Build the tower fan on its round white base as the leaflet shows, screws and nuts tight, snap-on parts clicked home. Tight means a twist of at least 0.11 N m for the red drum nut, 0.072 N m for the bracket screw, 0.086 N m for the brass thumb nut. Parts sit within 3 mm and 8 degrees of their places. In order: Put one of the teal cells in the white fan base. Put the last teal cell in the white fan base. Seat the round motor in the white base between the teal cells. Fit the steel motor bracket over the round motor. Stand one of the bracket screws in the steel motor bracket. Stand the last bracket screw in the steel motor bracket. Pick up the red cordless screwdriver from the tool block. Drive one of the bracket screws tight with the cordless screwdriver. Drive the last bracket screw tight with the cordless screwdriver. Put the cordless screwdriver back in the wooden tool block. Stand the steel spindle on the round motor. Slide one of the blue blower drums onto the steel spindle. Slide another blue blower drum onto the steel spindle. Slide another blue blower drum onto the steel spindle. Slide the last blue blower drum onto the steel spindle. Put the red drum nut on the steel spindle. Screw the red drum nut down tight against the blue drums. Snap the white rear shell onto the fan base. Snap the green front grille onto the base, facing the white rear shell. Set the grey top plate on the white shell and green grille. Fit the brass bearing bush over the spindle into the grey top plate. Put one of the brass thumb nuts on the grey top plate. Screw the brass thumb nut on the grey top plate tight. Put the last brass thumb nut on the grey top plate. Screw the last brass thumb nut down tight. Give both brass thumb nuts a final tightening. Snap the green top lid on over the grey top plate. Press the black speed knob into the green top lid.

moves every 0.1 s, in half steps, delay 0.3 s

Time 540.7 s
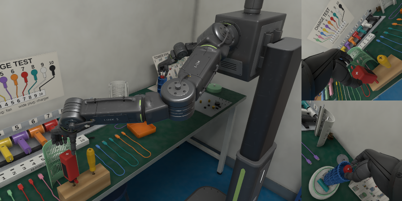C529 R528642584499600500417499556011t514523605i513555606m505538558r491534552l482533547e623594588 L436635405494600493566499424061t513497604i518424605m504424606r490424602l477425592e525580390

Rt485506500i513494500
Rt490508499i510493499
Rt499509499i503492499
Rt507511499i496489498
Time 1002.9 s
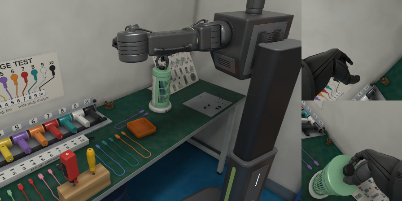C529 R526627583498600499417499556043t512512605i520567605m506567605r492535549l481534545e622576585 L470591536476591535550542425023t513485604i513436605m506463562r492467555l482467550e492553427

Rl500500501
Rr500499502l501499502
R502486498
R502462498
R511436505502498502500e509468513
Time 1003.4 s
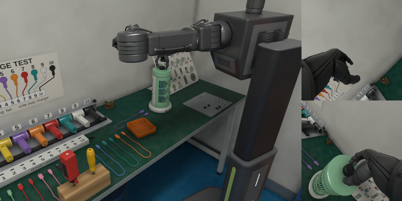C529 R526627583498600499417499556045t513510604i520567605m506568605r492534554l482533549e622576585 L470591536476591535550542425023t513485604i513436605m506463562r492467555l482467550e492553427

R528418515503498506500e531458524
R551412532507496511500e561454533
R573416547508494515500
R590422559512492520500
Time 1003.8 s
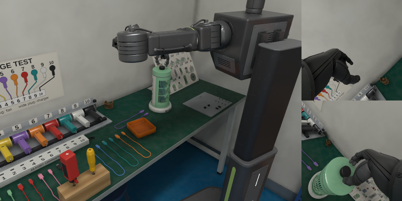C529 R527621583497600500417498556045t513510604i520567605m506568605r492533555l482533550e622574585 L470591536476591535550542425023t513485604i513436605m506463562r492467555l482467550e492553427

R599424566514492522500
R603426567513492524500
R603428567513490524500
R601428566516490522500e635476498
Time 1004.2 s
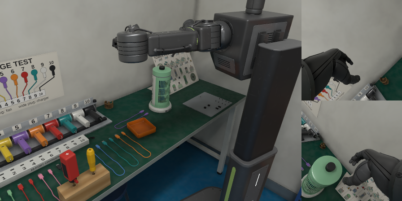C529 R537607591488599505416487553045t513510604i520567605m506568605r492533555l482533550e635567591 L470591536476591535550542425023t513485604i513436605m506463562r492467555l482467550e492553427

R601428568516490522500e628472489
R603428568516492522500e623470480
R603428568513492524500
R586440556512494520500
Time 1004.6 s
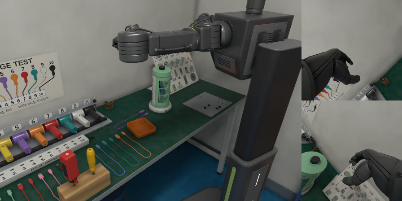C529 R553596602475596512416472547045t513510604i520567605m506568605r492533555l482533550e657564593 L470591536476591535550542425023t513485604i513436605m506463562r492467555l482467550e492553427

R556462535
R526482515503498506500
hold
hold
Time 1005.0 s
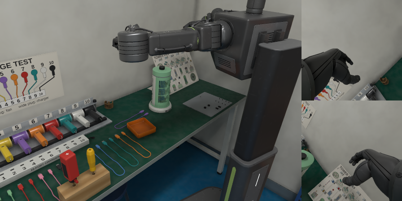C529 R566586612464592517418460541045t513510604i520567605m506568605r492533555l482533550e676560589 L470591536476591535550542425023t513485604i513436605m506463562r492467555l482467550e492553427

R502498498
hold
hold
hold
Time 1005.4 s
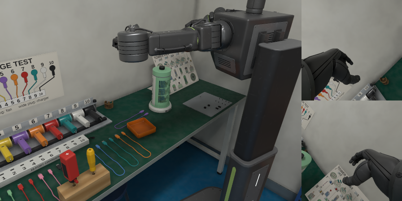C529 R569584614462591518419458540045t513510604i520567605m506568605r492533555l482533550e680559588 L470591536476591535550542425023t513485604i513436605m506463562r492467555l482467550e492553427

hold
hold
hold
hold
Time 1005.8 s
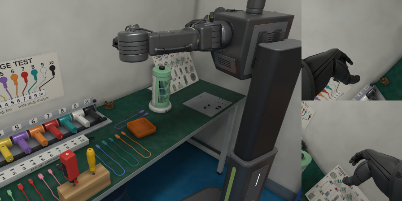C529 R570583614462591518419458540045t513510604i520567605m506568605r492533555l482533550e680559588 L470591536476591535550542425023t513485604i513436605m506463562r492467555l482467550e492553427

hold
hold
hold
hold
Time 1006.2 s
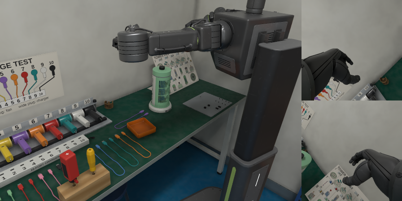C529 R569584614462591518419458540045t513510604i520567605m506568605r492533555l482533550e680559588 L470591536476591535550542425023t513485604i513436605m506463562r492467555l482467550e492553427

hold
hold
hold
hold
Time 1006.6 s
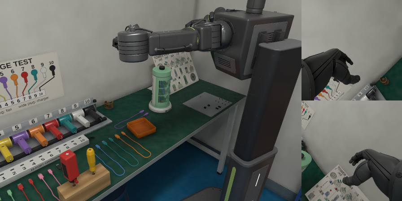C529 R569584614462591518419458540045t513510604i520567605m506568605r492533555l482533550e680559588 L470591536476591535550542425023t513485604i513436605m506463562r492467555l482467550e492553427

done
